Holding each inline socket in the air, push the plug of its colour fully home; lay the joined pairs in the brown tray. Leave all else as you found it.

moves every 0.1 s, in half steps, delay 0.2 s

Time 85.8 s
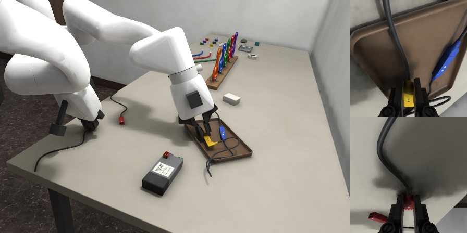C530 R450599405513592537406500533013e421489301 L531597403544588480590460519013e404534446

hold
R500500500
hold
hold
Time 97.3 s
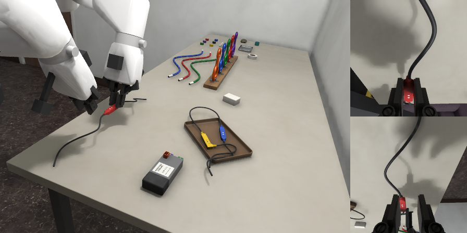C530 R450576389517592536409500542024e407473282 L469583415488594467592499462013e381514481

Re498498492 L594424496503476482500
L608444499501472480500
L618470501501470478500
L630490504499468478500
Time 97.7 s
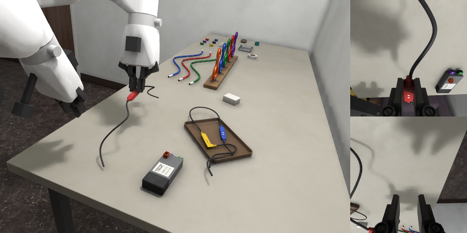C530 R447576385516592536409500542024e405472280 L486568414503595468596489475013e386511473

L630496502497468476500
R500500500 L622510503497468476500
L608524503497472478500
L586550500497478482500
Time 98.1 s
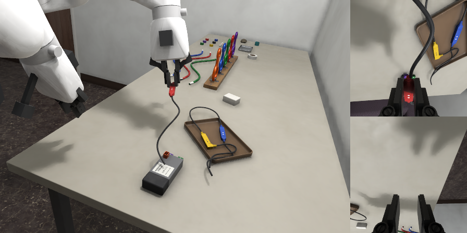C530 R447576385516592536409500542025e405472280 L512565415523592470597475497013e396516461

L568572501497482484500
L556586502497486488500
L550580502496488490500
L538564500496490492500
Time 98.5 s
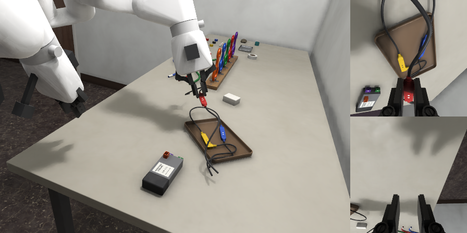C530 R447576385516592536409500542024e405472279 L528575415537588472593465512013e402527452

L526546499498492492500
L514524503
L504514500
hold
